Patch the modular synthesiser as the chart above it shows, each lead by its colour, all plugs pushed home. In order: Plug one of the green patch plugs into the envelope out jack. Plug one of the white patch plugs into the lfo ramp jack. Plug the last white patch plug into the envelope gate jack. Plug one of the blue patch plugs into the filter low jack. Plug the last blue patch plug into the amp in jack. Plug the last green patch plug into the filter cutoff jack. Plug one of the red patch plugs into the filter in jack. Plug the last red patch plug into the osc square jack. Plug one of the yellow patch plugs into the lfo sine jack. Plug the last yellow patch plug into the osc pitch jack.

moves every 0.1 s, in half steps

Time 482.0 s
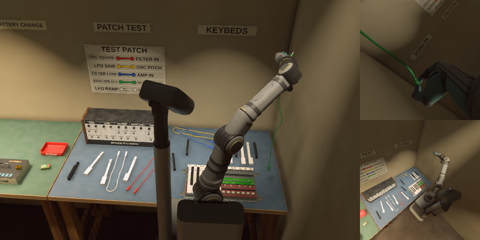C536 R612649560572514568433491574001t514529590i516547592m505538552e544692481

hold
hold
hold
hold
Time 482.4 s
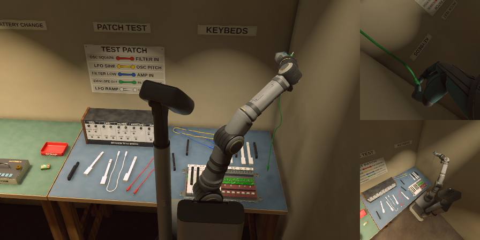C536 R612649560572514568433491574001t514529590i516547592m505538552e544692481

hold
hold
hold
hold
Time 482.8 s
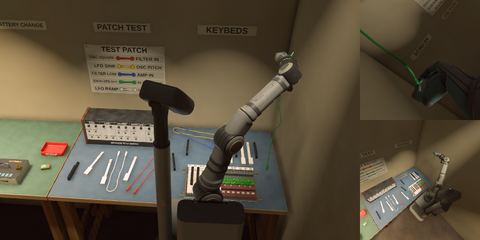C536 R612649560572514568433491574001t514529590i516547592m505538552e544692481

hold
hold
Rt503513493
hold
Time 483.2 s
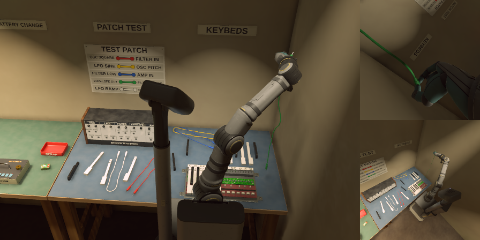C536 R612649560572514568433491574001t515529591i516547592m505538552e544692481

hold
hold
hold
hold
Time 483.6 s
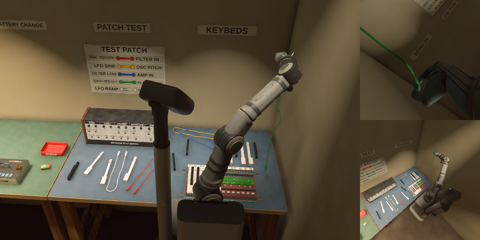C536 R612649560572514568433491574001t516529591i516546592m505538552e544692481

hold
hold
R500500503t500513493i502490494
Rt501515491i503487492
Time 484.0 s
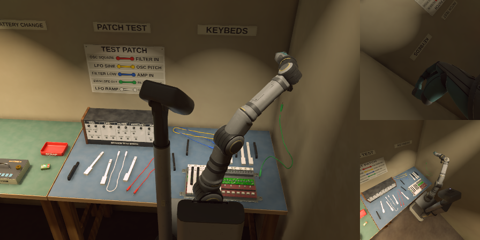C536 R612649560572514568433491574000t516533588i517542589m505538552e544692481

Rt498500502i499501503m500499510
Rt499503502
Rt499501500i500499500
Rt502514491i503487491m500501501
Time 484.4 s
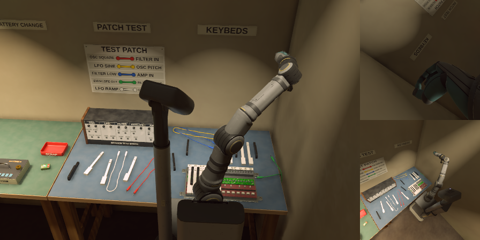C536 R612649560572514568433491574000t515534591i516543592m505536561e544692481

Rt502514490i503486490m500500497
Rt501509495i502491495
Rt500504498i501496498m500500497
Rt500501499i501499499m500500497
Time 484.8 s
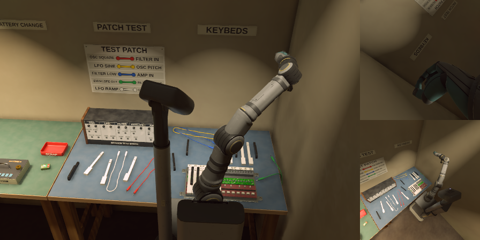C536 R612649560572514568433491574000t515534591i516542591m505536558e544692481

R500508500499500502500t500500499i501500499m500500498
R500530500495502506500t500497499i500504500m500500501
R498560499490506512500t499492500i498511501m500500504
R497596497484512523500t499489501i498514501m500500505
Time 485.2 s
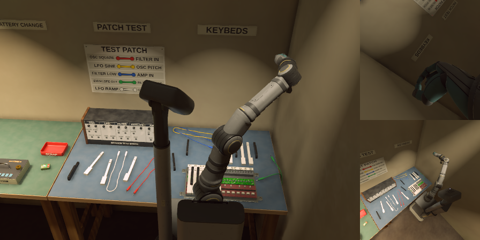C536 R612651560572516567433490574000t515532590i517544591m505536557e542691480

R495626496480514530500t500491500i498511500m500500504
R497646495478516536500t500495500i499505500
R497658495480516538500t500499500
R497660495483516537500
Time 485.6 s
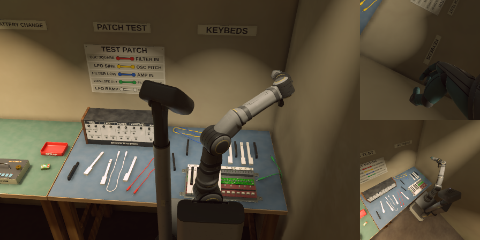C536 R612675559573537558442487581012t514522590i515557592m505536562e531690478

R496662492484514539500t500501500i499499500
R496662492485514537500
R496662492487514538500i500499500
R497662495487514538500
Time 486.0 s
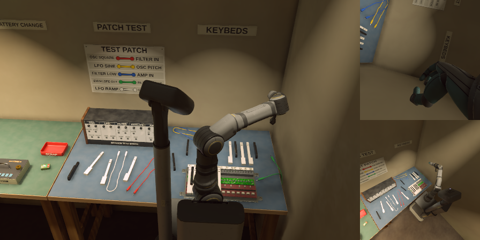C536 R611702557567556548452483586010t514523590i514556592m505536562e526689476

R498662493487514538500
R498662493487514538500
R498662493485514537500
R499664494485514537500
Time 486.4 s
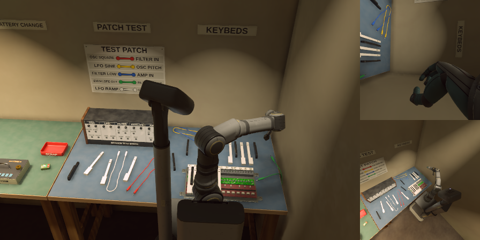C536 R610730555557573539464480591010t514523590i515556592m505536562e528689476

R499662494484514536500
R499664494481514536500
R498662493479514535500
R498664493478514534500
